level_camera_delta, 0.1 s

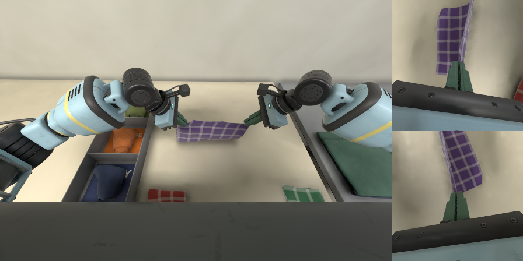R 189 403 331, -47 86 18, 1 -20 98, 2. L -45 400 326, 44 88 20, 0 22 -98, 2. Base. Head 0 54. Camera 1351, 0 81 59, 100 0 0

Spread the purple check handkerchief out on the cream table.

R500521479500500500498 L500522480500500500498 B500500500
